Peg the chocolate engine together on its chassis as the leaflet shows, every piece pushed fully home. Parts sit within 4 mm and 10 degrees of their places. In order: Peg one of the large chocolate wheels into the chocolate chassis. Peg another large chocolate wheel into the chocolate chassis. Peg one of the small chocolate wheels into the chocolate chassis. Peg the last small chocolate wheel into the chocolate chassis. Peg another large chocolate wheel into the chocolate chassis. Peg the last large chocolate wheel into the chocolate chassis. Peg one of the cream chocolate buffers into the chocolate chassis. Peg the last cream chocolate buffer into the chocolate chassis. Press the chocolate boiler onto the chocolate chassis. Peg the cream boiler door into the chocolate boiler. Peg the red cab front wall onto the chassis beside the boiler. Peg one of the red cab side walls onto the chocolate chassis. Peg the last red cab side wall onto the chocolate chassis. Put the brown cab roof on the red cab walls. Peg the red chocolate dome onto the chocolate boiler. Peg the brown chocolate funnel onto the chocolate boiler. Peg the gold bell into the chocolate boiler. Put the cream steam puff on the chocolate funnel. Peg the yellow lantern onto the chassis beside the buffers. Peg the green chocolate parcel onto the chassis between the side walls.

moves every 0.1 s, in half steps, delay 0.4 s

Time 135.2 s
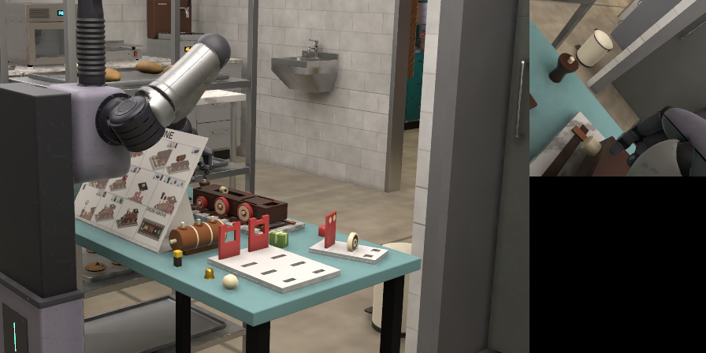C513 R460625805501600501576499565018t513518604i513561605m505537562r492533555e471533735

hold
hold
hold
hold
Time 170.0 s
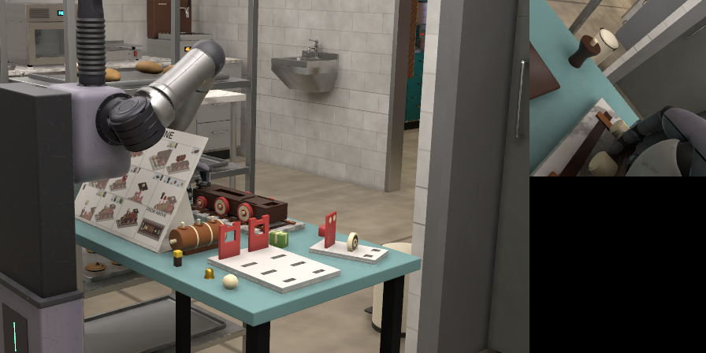C513 R454639806500600501572499569017t513519605i513561605m505537562r492534555e464540746

Rm500499501
hold
hold
hold
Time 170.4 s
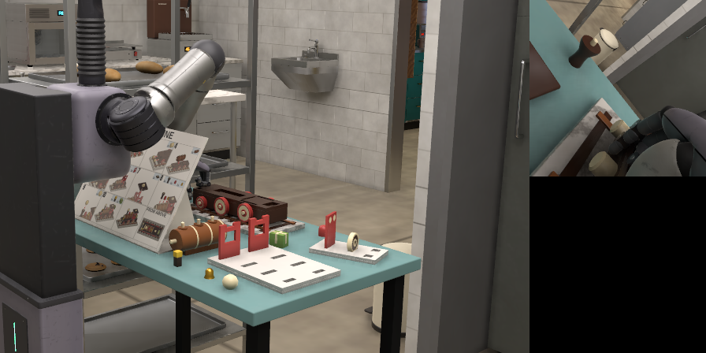C513 R454639806500600501572499569017t513519605i513561605m505537562r492534555e464540746

hold
hold
hold
hold
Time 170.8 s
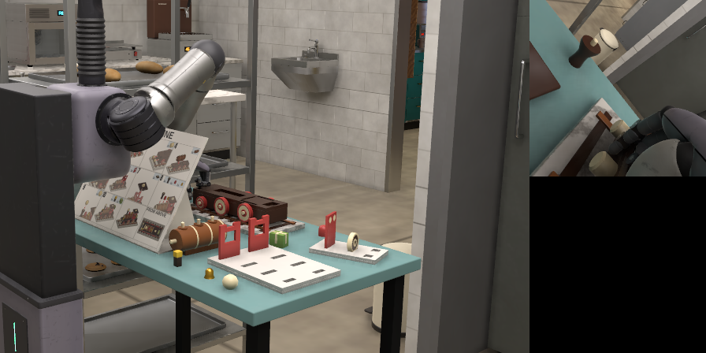C513 R454639806500600501572499569017t513519605i513561605m505536563r492534555e464540746

hold
hold
Rm500501499
hold
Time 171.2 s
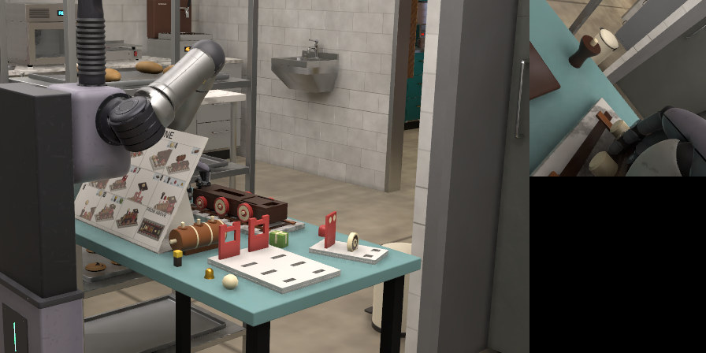C513 R454639806500600501572499569017t513519605i513561605m505536563r492534555e464540746

hold
hold
hold
hold
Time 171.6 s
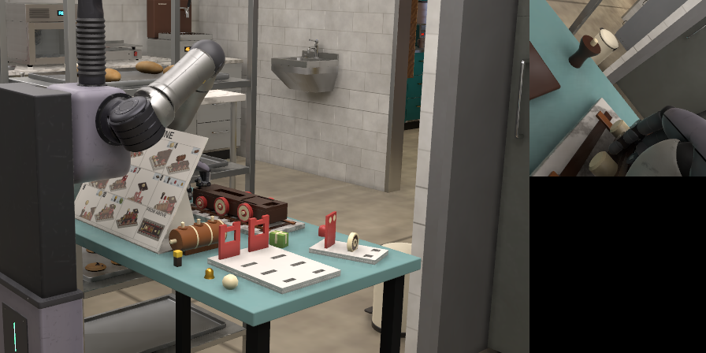C513 R454639806500600501572499569017t513519605i513561605m505537562r492534555e464540746

Rm500499501
hold
hold
hold
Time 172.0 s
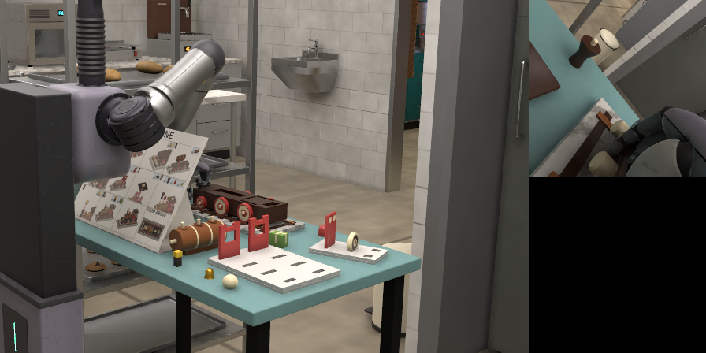C513 R454639806500600501572499569017t513519605i513561605m505537562r492534555e464540746

hold
hold
hold
hold
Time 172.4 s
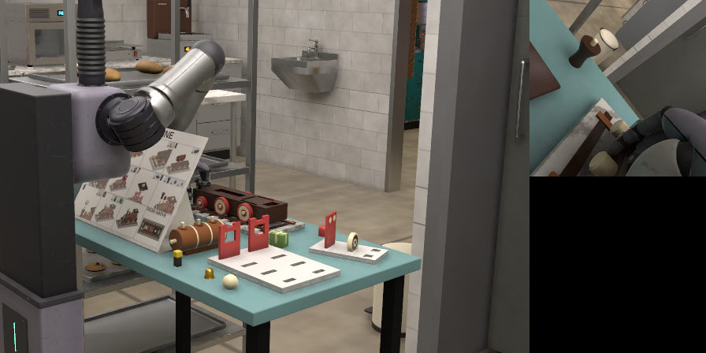C513 R454639806500600501572499569017t513519605i513561605m505536563r492534555e464540746

hold
hold
hold
Rm499500499
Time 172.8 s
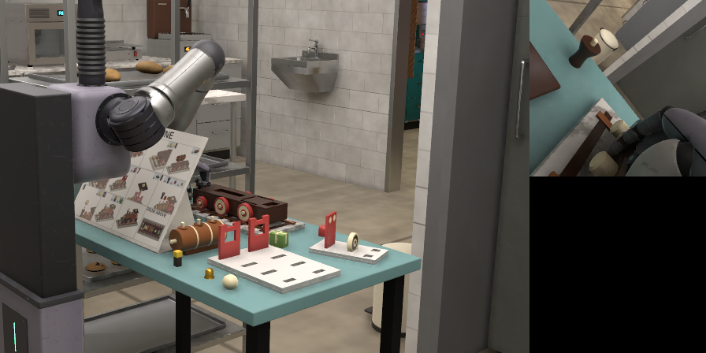C513 R454639806500600501572499569017t513519605i513561605m505536563r492534555e464540746

hold
hold
hold
hold
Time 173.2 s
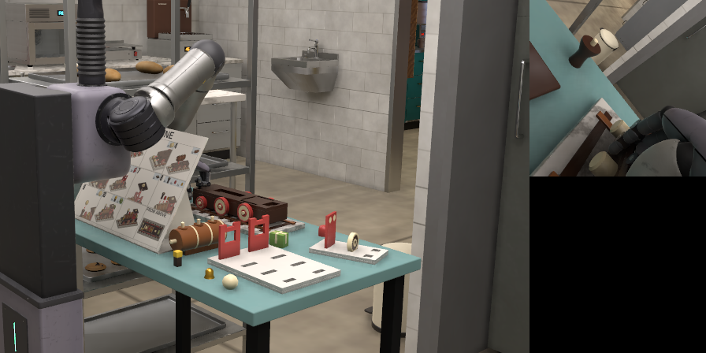C513 R454639806500600501572499569017t513519605i513561605m505536563r492534555e464540746

Rm500501500
hold
hold
Rm501500500
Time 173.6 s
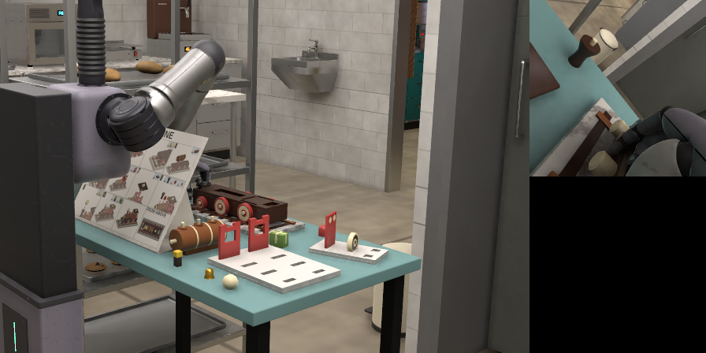C513 R454639806500600501572499569017t513519605i513561605m505536562r492534555e464540746

hold
Rm501500501
hold
hold
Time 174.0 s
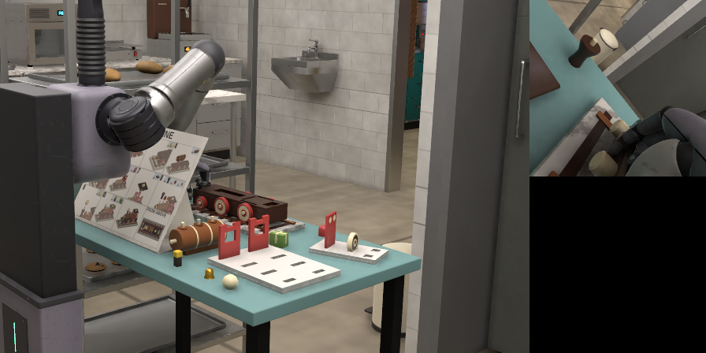C513 R454639806500600501572499569017t513519605i513561605m505537562r492534555e464540746

hold
Rm500499500
hold
Rm499499500
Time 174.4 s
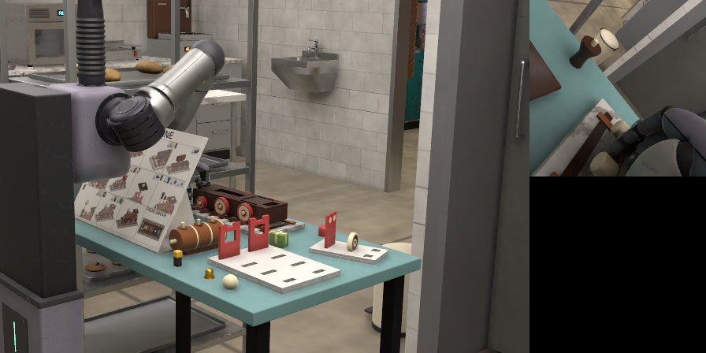C513 R454639806500600501572499569017t513519605i513561605m506537563r492534555e464540746

Rm499500500
hold
hold
hold
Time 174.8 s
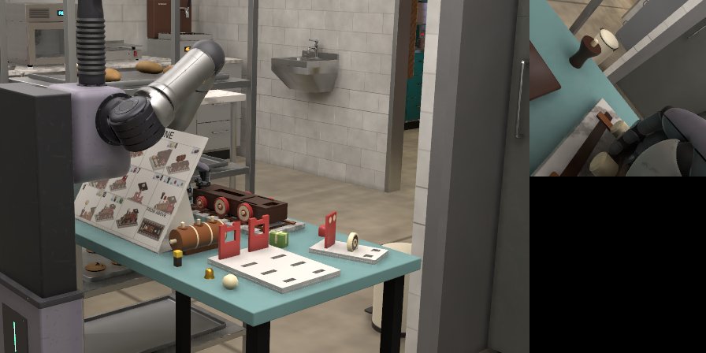C513 R454639806500600501572499569017t513519605i513561605m505536563r492534555e464540746

hold
hold
hold
Rm500500499
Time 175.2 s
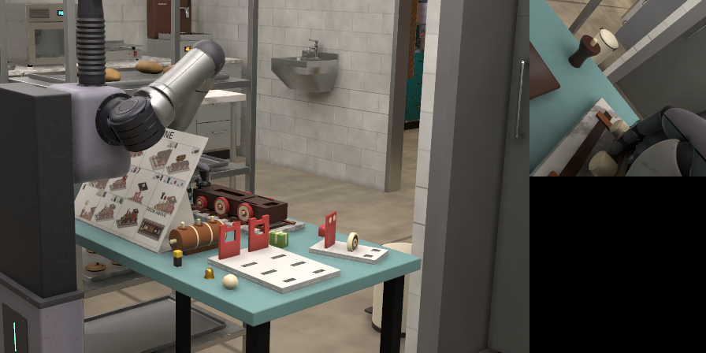C513 R454639806500600501572499569017t513519605i513561605m505536563r492534555e464540746

hold
R498498500
R496482499
R496460499500496502500t500495500i500504500
